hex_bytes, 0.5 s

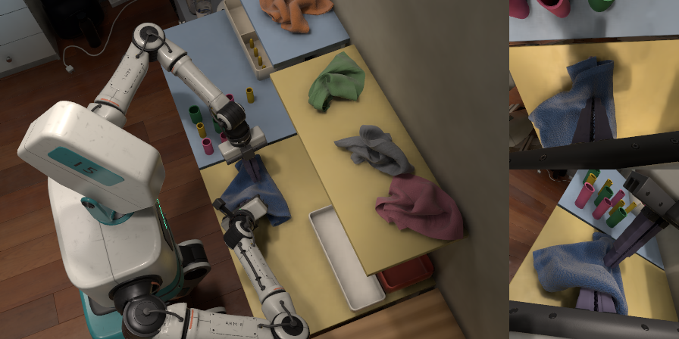R -139 1487 705, 6 65 76, 82 -47 33, 2. L -123 1478 758, 17 96 -23, 89 -5 45, 3. Base. Camera 1515, -8 88 47, 100 9 0

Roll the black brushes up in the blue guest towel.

79577272C800800800F37800800800800800800FFF800800800
